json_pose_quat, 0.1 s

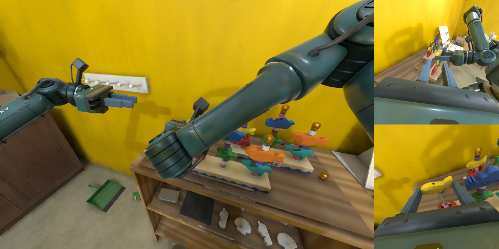R 455 -50 195, 89 -32 -33, -38 -92 -13, 78. L 489 148 273, -1 -99 -16, -100 1 -1, 27. Base. Camera 119 -4 409, 86 -4 -52, -5 -100 0
{"right": {"position": [0.455, -0.050, 0.195], "rotation": [0.060, 0.791, -0.195, 0.577], "gripper": 0.078}, "left": {"position": [0.489, 0.148, 0.273], "rotation": [0.459, 0.533, -0.542, 0.460], "gripper": 0.027}, "base": [0.000, 0.000, 0.000]}

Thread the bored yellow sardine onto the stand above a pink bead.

{"right": {"position": [0.454, -0.050, 0.189], "rotation": [0.060, 0.791, -0.196, 0.576], "gripper": 0.076}, "left": {"position": [0.489, 0.147, 0.272]}, "base": [0.000, 0.000, 0.001]}
